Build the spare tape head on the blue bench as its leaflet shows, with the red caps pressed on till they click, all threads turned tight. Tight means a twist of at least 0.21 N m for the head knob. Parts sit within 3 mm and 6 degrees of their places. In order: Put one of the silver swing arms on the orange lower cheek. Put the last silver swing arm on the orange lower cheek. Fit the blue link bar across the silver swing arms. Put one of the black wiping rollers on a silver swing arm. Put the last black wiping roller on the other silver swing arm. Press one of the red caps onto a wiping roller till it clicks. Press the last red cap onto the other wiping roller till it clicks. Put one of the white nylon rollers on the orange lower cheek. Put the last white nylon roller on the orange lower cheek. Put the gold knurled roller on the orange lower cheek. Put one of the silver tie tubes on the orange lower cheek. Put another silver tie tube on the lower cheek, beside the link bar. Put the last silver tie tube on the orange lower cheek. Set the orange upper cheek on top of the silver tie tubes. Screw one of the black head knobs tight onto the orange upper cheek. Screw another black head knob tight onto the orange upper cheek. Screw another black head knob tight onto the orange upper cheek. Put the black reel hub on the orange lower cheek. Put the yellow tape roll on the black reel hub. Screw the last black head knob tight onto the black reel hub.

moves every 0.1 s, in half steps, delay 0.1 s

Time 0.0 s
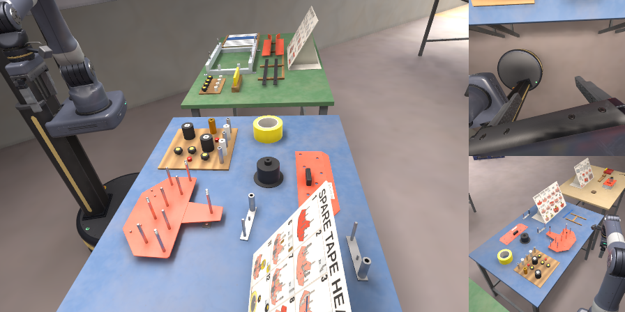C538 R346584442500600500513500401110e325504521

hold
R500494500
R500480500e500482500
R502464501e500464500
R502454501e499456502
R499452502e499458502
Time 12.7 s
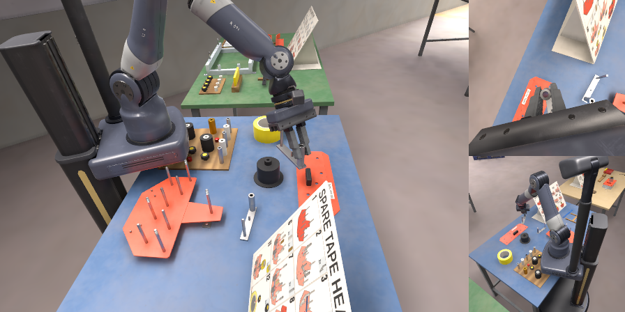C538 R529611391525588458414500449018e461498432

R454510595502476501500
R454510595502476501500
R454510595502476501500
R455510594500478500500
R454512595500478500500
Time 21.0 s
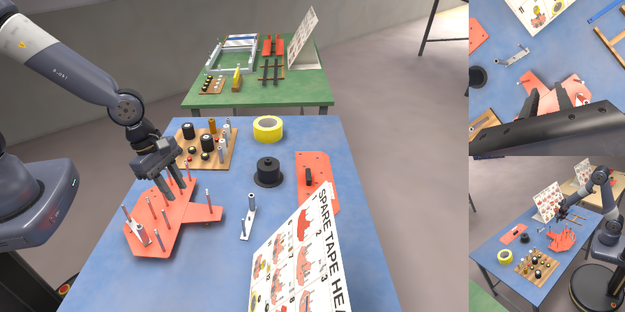C538 R454619372526596486453500412034e386497377

R590500539507478517500
R588506535507478517500
R586522535507478517500
R581540532506480514500
R579550531504482514500
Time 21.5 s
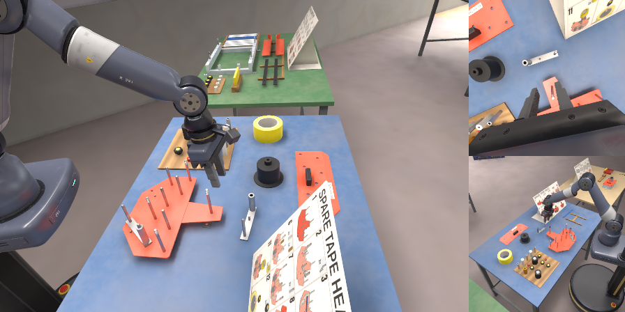C538 R479621383511599497473500404034e405511379

R572552527504484514500
R555552520502486510500
R532544512502492505500
R515524506
hold
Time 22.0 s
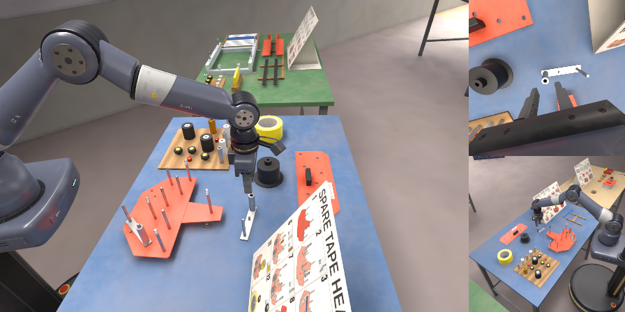C538 R496635389499600500487500401034e422535382

R498498499
hold
R498502499
R498520499
R498542499500498500500
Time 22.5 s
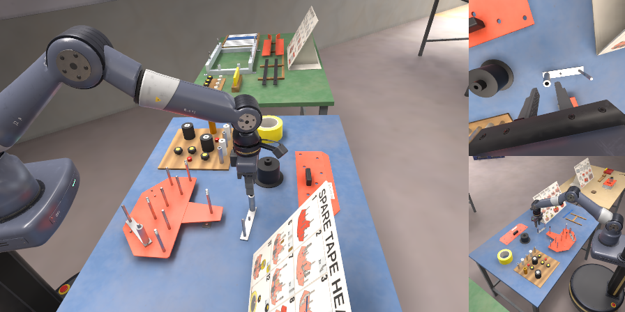C538 R496636390500600501487501401034e422536382

R498556499
R500552500
R498544499
R498532499
R498514499
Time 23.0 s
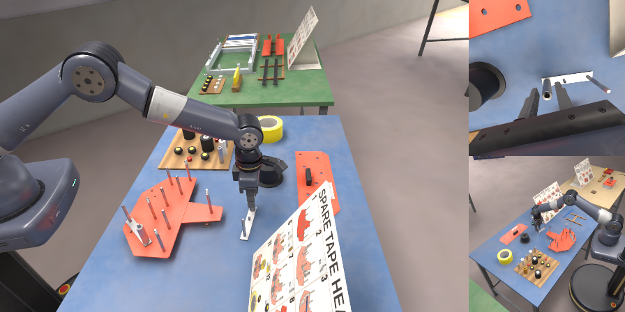C538 R496650390499600500488500401034e426544382

R498504499
hold
R498498499500500500466
hold
hold
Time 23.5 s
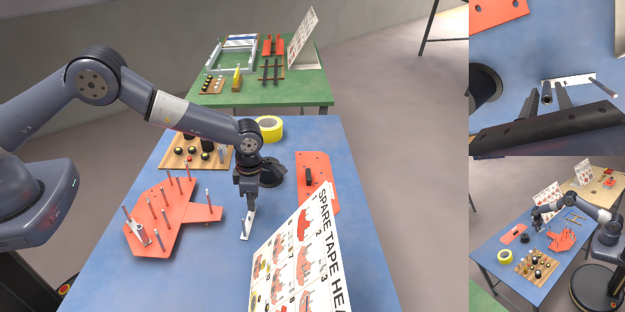C538 R496652389500600500488500401031e426545382

hold
hold
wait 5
R496496498
hold
hold
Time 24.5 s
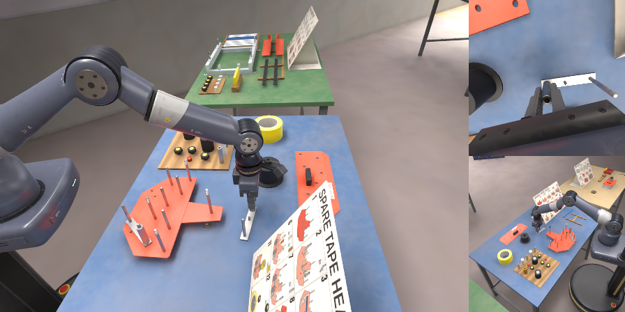C538 R496652389500600500488500401018e426545382

hold
R498466499
R495436502498502499500
R483416507498506499500
R466410513500510500500
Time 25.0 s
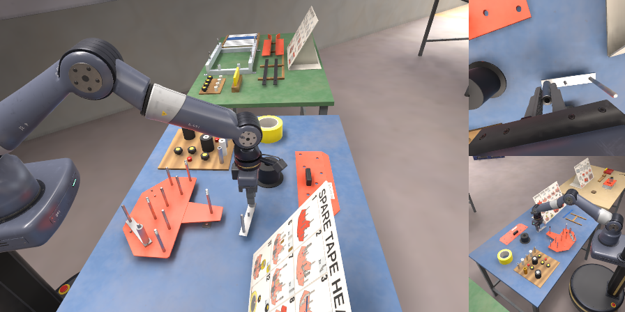C538 R496645389500600500487500401018e424540382

R455408517500514500500
R447414519500516500500
R440424523499518502500
R431436527499522502500
R420464532500526500500
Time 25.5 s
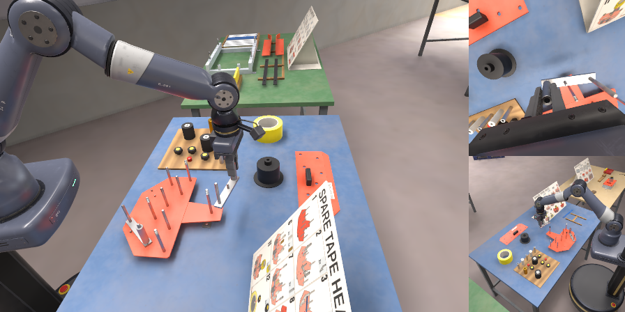C538 R483622395500600500473500404017e411519384

R410488536500528500500
R406500536499530502500
R408502537501530503500
R405502538502530501500
R403502537500530500500
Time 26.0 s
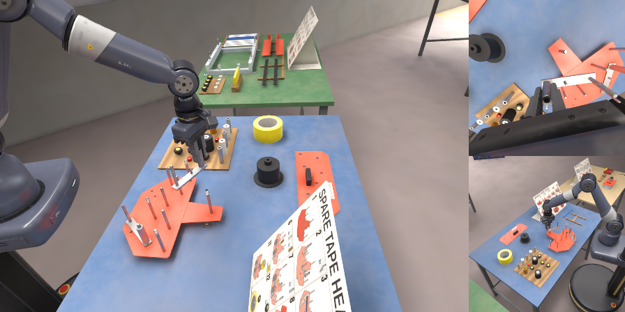C538 R460618404500600500448500414017e396505388

R405504538499530502500
R409504535499528502500
R426504528500524500500
R440504523502518501500
R468502510501510503500
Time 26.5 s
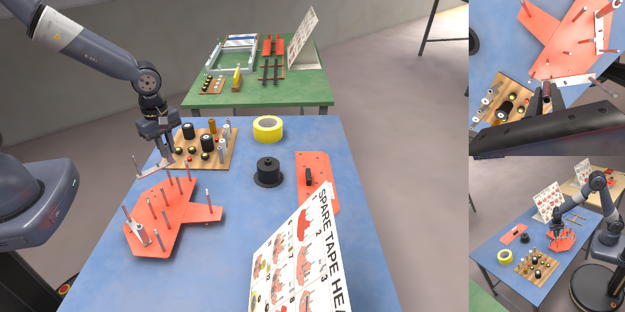C538 R435620414501600500427501431017e383497392

hold
hold
hold
hold
hold
R500512500
